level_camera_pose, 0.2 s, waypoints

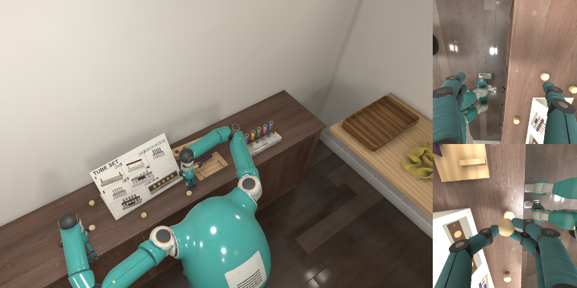R -126 1479 940, -2 100 -1, 55 0 -83, 17, tips 0 -17 145, 12 19 146, -12 15 147. L -545 1406 570, 1 100 1, -57 0 82, 126, tips 0 75 145, 12 -74 147, -12 -74 147. Base. Camera 2382, 1 77 63, 100 -2 0
R468870485498600499555500417017t500500500i500500500m500500500 L364851392501600501443500582126t500500500i500500500m500500500 B500500500

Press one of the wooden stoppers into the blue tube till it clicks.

R478867490499600499536499407002t500528485i500478491m500476489
